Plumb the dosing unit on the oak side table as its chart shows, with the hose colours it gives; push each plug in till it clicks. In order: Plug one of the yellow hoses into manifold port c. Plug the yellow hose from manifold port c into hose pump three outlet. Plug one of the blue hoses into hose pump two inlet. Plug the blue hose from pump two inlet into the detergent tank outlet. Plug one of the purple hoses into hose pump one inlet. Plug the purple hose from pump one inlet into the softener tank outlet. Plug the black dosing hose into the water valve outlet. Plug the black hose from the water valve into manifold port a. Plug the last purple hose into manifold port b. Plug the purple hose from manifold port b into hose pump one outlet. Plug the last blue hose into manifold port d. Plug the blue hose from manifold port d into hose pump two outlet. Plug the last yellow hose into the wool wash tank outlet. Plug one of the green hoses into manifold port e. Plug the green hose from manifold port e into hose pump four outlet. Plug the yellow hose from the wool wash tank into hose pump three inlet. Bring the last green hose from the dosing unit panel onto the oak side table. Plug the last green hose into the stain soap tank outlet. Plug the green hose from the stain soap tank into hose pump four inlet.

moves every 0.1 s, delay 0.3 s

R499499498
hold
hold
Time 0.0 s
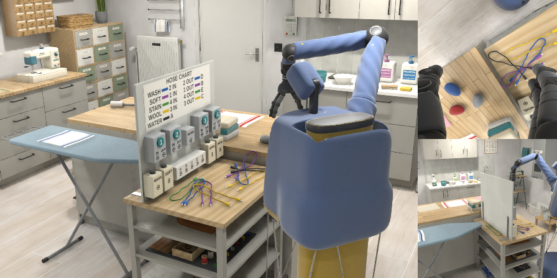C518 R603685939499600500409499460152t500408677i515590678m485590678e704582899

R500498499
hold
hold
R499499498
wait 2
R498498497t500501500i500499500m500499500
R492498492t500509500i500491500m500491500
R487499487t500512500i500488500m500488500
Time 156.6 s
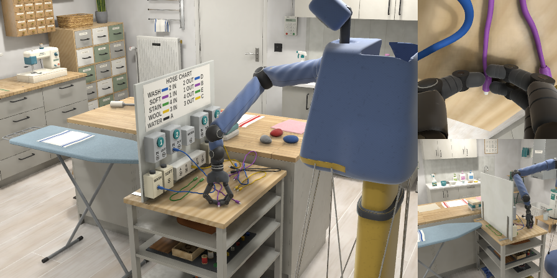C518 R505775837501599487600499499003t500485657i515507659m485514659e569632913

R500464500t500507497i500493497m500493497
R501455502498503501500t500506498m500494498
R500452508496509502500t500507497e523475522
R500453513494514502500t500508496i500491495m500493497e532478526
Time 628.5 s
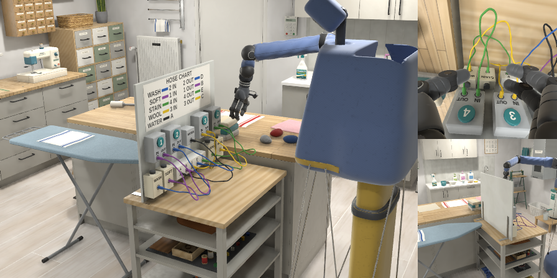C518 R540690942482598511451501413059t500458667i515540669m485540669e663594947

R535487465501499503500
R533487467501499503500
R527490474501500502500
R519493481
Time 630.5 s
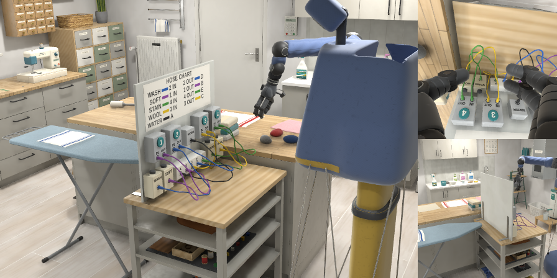C518 R566681917473595515451500413060t500458668i515540669m485541669e687595943

hold
hold
hold
hold
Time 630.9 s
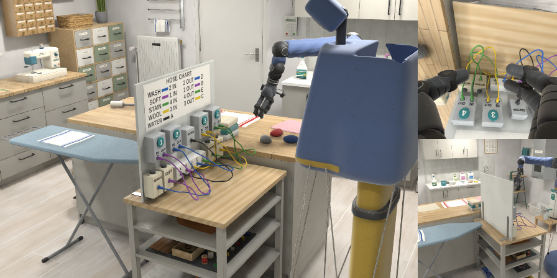C518 R566681917473595515451500413060t500458668i515540669m485541669e687595943

done
